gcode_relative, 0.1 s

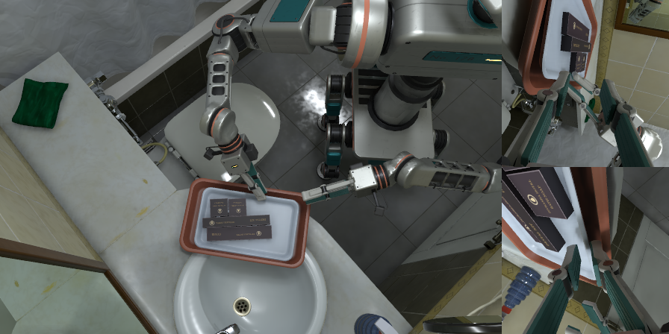R 470 -496 51, 49 46 -74, -85 7 -52, 15. L 488 -358 102, 28 -92 -27, 3 -28 96, 40. Camera 762 -509 1230, -30 -2 -95, -6 100 0

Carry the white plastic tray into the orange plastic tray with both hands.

T1 G91 G1 X-2.9 Y-1.8 Z5.7 A0.6 B-0.1 C0.2 S15.1
